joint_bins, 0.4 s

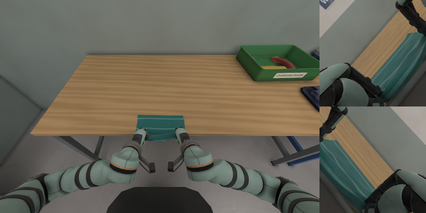R joints 25 34 -57 138 17 -107 96, 375 -77 38, 31 5 -95, 94 14 32, 0, tips 11 32 105, 14 44 106, 2 42 106. L joints 27 33 -60 137 18 -111 100, 371 68 37, 31 -4 -95, -94 12 -31, 0, tips 15 -29 106, 22 -40 105, 5 -42 106. Torso joints 224. Base. Head 0 43. Camera 150 0 541, 62 0 -78, 0 -100 0

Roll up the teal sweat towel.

134 96 177 116 224 67 117 0 128 128 128 128 128 128 128 128 128 130 96 180 116 221 74 113 0 128 128 128 128 128 128 128 128 128 129 128 128 128 128 128
